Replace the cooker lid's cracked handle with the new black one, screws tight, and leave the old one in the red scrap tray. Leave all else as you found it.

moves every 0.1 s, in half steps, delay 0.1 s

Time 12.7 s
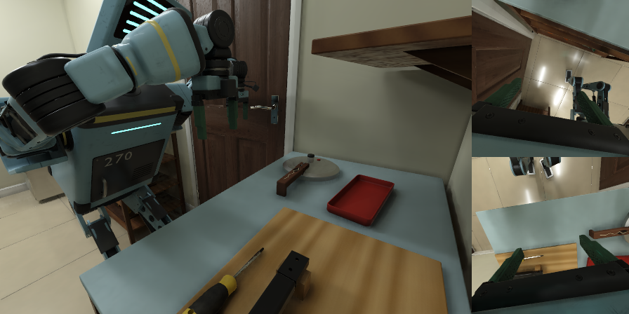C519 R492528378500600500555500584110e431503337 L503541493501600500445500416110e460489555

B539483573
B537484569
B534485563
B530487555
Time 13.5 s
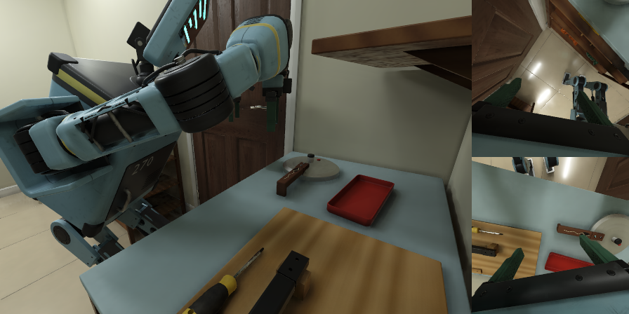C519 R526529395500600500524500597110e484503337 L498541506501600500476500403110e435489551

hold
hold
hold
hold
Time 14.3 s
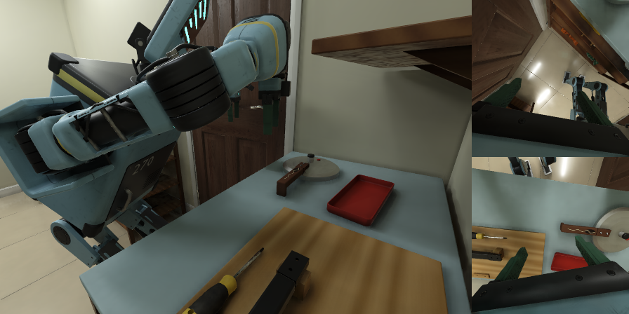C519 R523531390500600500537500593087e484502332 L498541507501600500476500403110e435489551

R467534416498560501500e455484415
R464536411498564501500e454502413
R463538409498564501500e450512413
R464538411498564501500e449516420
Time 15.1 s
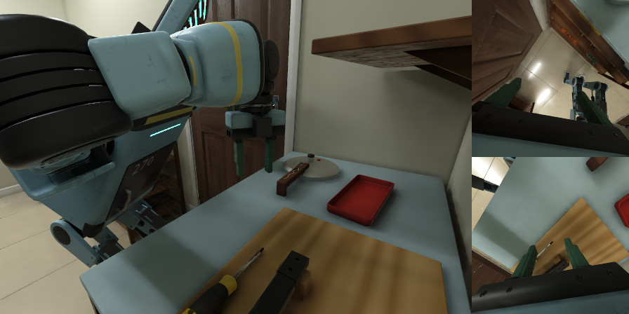C519 R508547352499600498597502524054e462502297 L498541507501600500476500403110e435489551

R464538411497564499500
R464536411497564499500
R463536409497566499500e428524455
R465538412497564499500e427520461
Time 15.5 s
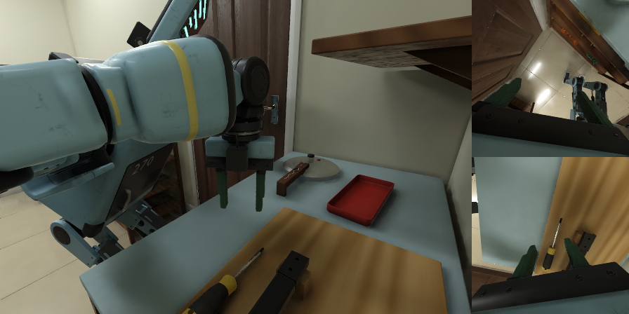C519 R500555332498600497597501475054e447508284 L498541507501600500476500403110e435488551

R470542428497554499500
R478544446498542501500
R487540470498526501500
R497532490498510501500
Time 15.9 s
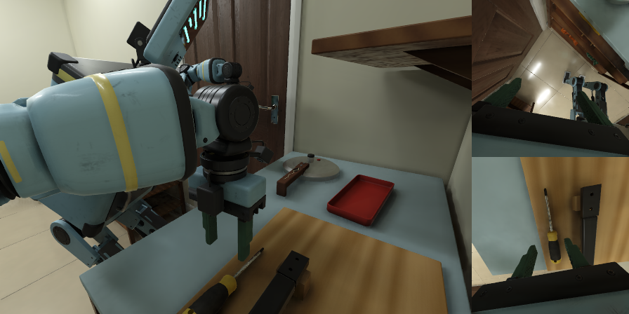C519 R494564318497600497581501441054e433513276 L498541507501600500476500403110e435488551

R500518500
R501504502500500500500
R500500500
hold
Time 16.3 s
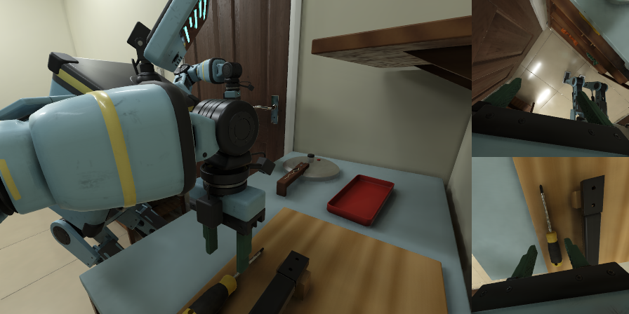C519 R494568318497600496579500439054e433515276 L498541507501600500476500403110e435488551

R500504500
R499520498500502500500
R497536495
R498546492500504500500
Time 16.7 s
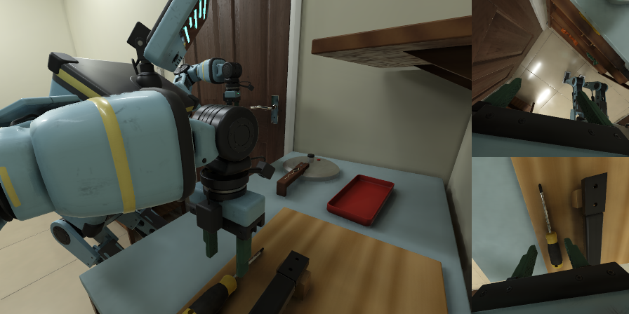C519 R494571317497600496579500438054e433515276 L498541507501600500476500403110e435488551

R499544494
R499540498499502498500
R499534498
R500528500
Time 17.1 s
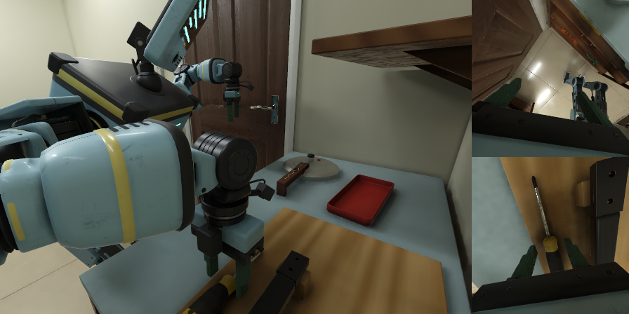C519 R493580316497600496577500437054e432519275 L498541507501600500476500403110e435488551

R500524500e504502500
R500514500
R500504500
hold
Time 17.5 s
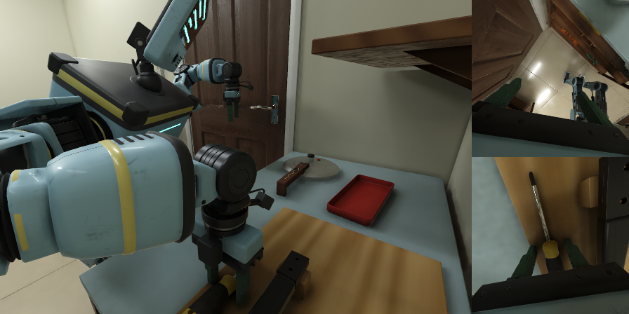C519 R493583316497600496578500437054e432520275 L498541507501600500476500403110e435489551

hold
R500504500498500501460
R500504500498500501460
R502504499500500500460
R501504497500500500463
R501504497
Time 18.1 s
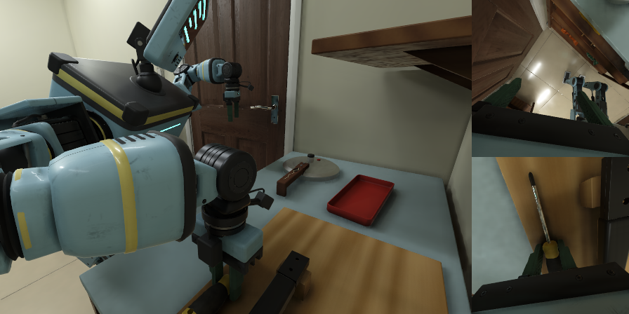C519 R493583317497600496578500437027e433520275 L497541507501600500476500403110e435489551

hold
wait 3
L503500496497502499500
L506502495493506499500
L509504491487508500500
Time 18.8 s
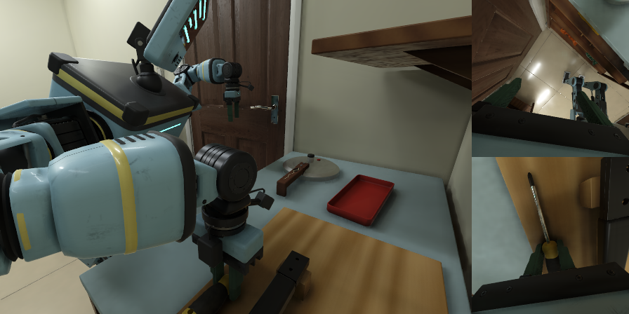C519 R493583317497600496578500437026e432520275 L498541506501600499475499403110e435489551

L512506487482512500500e513536516
L516508483478516500500e517546521
L520508477475522499500e524552521
L521506471470526497500e528558520
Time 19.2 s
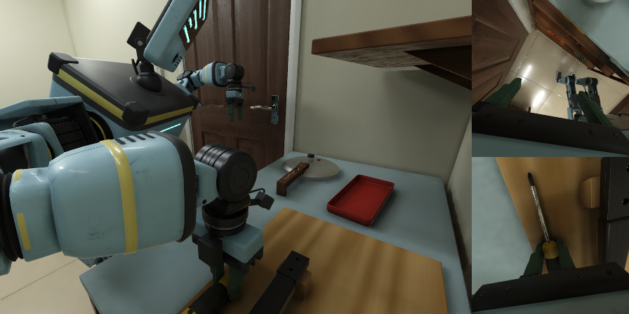C519 R493583317497600496578500437026e432520275 L501542503500599484465485407110e437496555

L525506465467530496500e536564518
L530504458466534495500e546568515
L533500450465538493500e554564509
L537496444463542489500e564564502
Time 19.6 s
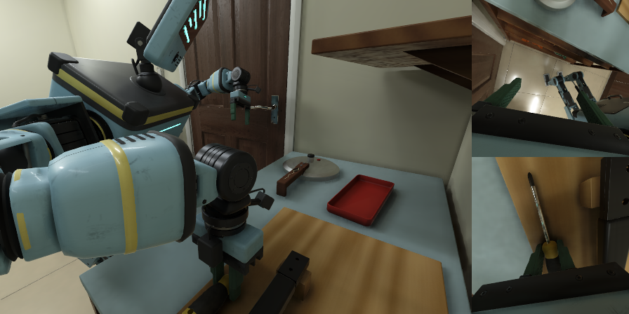C519 R493583317497600496578500437026e432520275 L506543495497592460444465425110e445510558

L537492435462546487500e573560495
L536488428464548487500e580552487
L533482423466550486500e585544478
L530478418467552483500
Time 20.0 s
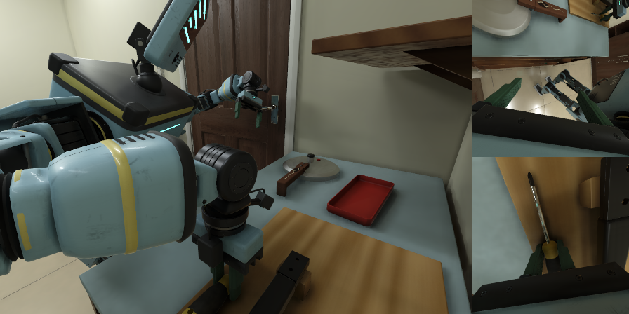C519 R493583317497600496578500437026e432520275 L514541481486578440419456461110e461522557

L527474415470552481500
L521470413474550479500e590514453
L518466411476548479500e576466455
L513462411479548477500e576456446
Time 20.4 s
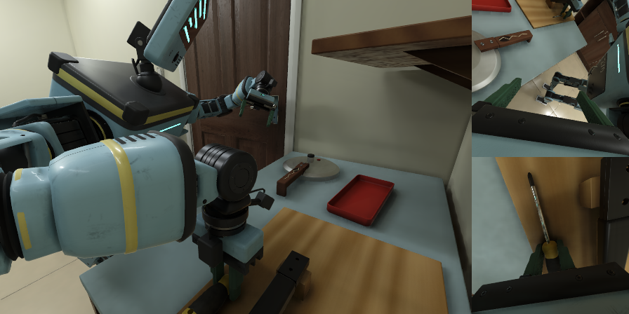C519 R493583317497600496578500437026e432520275 L519535463471568432407464504110e481530548

L510462408482550478500e577458439
L503466416486544480500e566458440
Re502502499 L497470428488538481500e552460443
L496472435492534479500e544460445
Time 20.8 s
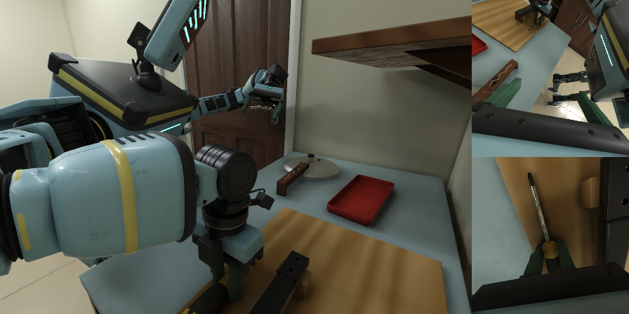C519 R493583317497600496578500437026e432520275 L521527445458565437410482540110e497521536

L497476441494530483500e535458449
L495480449495526485500e525458456
L495482458497522486500e519462462
L496486466499516489500e513470469
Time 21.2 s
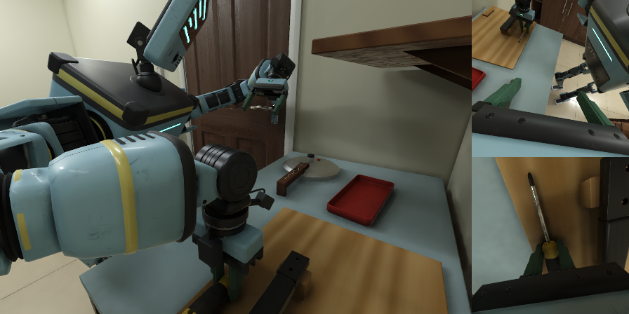C519 R493583317497600496578500437026e432520275 L519522432454568444420495560110e505512525

L497490472498512492500e508474476
L497494481499508494500
hold
hold
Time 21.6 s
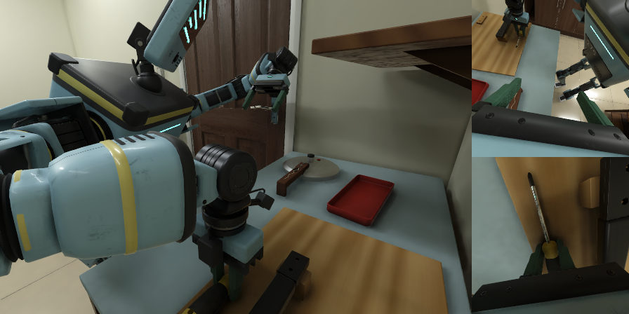C519 R493583317497600496578500437026e432520275 L519520427453571447425500566110e507506519

L500500500500500500500
hold
hold
R499484498500498500500 L502502499498500501460
R500462500500496500500 L502502499498500501460
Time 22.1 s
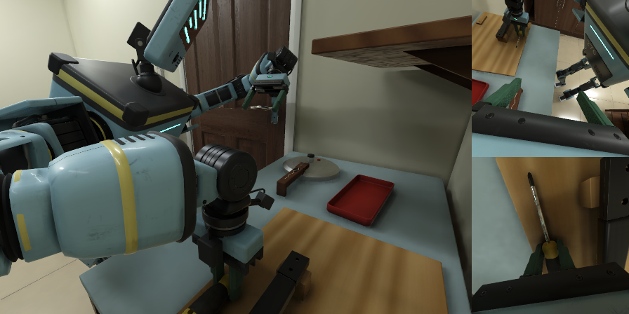C519 R493583316497600496578500437026e432520275 L519520427453571447425500566110e507506518

R502434504501492497500 L500500500500500500460
R502416508503484496500e495470503 L498500501500500500466
R504422527505468493500e500470504
R509438549506452490500e510476506 L500500500
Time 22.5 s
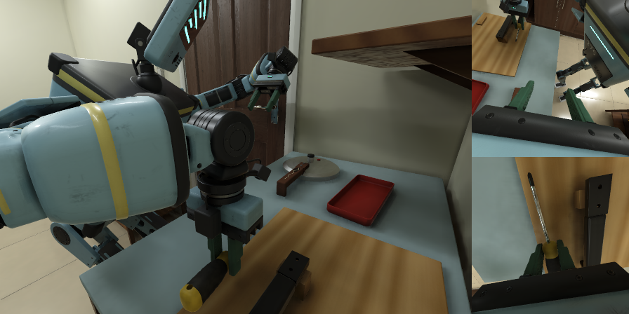C519 R494568318500600498584499445026e431516275 L519520427453570447425500566058e507507519

R511460562507442487500e518484509
R512476568508438485500e521490510
R511484571508438485500
R509486572508440485500
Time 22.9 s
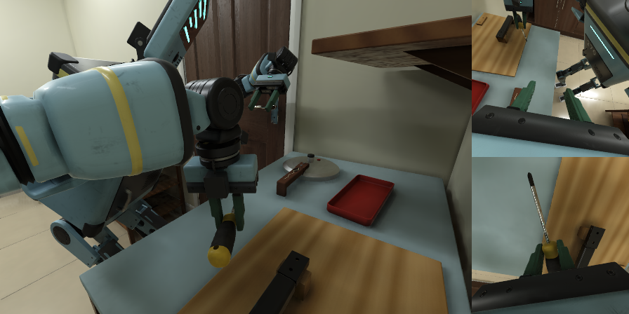C519 R496561330508600503598493480026e434512277 L519520427453570447425500566058e507506519

R508486570506440486500
R510486569506440486500
R510484569504440482500e527492513
R511484571501442479500e530490514
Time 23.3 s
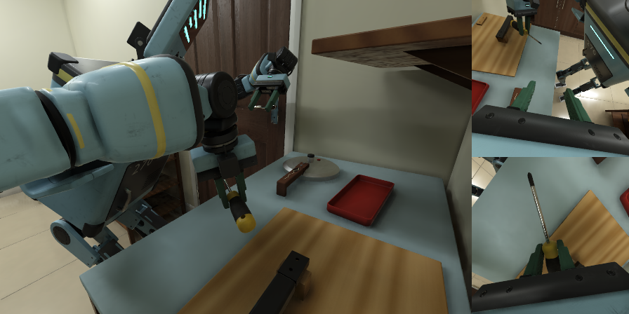C519 R498557347516598515593480530026e440512279 L519520427453570447425500566058e507506519

R510484569499442476500e531492518
R510484569498442474500e531496518
R510484569497444472500e532496520
R510484569497444472500e533496521
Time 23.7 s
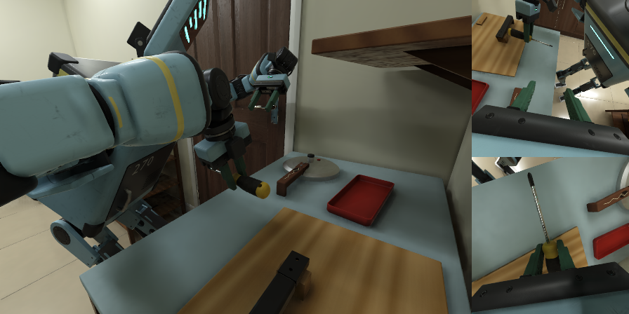C519 R500554362526594522566466567026e447510283 L519520427453570447425500566058e507506519

R510484569496442475500e533494521
R508484570496442475500
R511482571495444471500
R510484569493446468500
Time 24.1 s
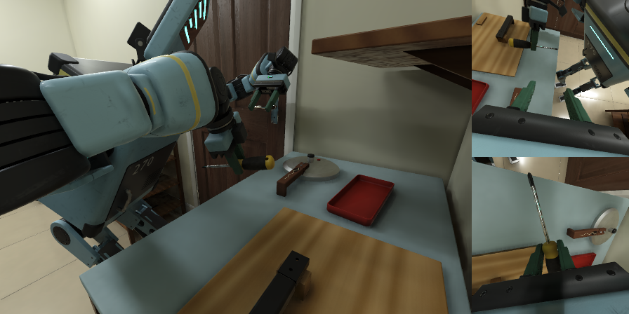C519 R503550377532589532524459588026e455509288 L519520427453570447425500566058e507507519

R510484569490448467500
R510484569489450465500e536486536
R510484569488452463500
R509482567487452462500
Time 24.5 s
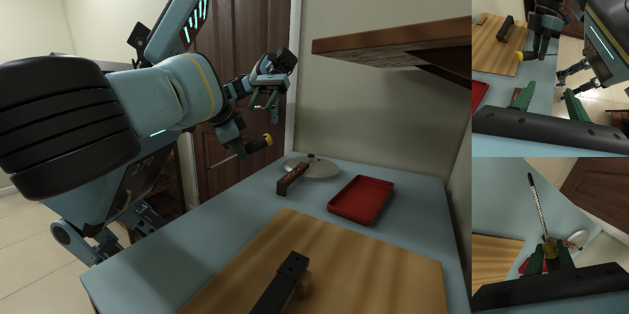C519 R505547392540583540478467592026e463508295 L519520427453570447425500566058e507506519

R509482567487452462500
R509482567488452463500
R506486562488458468500
R505488551490464471500e519490529
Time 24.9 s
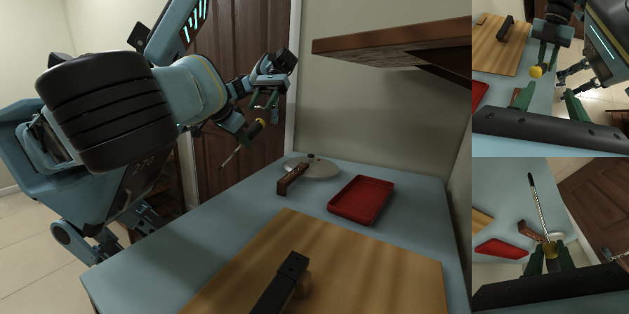C519 R507543407546575548440487579026e471506304 L519520427453570447425500566058e507506519

R504490536494474479500
R503492523496484488500
R501496511497492495500
hold
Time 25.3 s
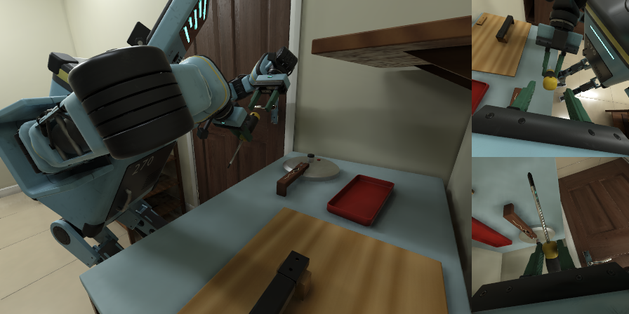C519 R508542414547571552426500567026e474504309 L519520427453570447425500566058e507506519

R500500500
hold
L499502498
L491514491
L481528480
L475540472501500497500
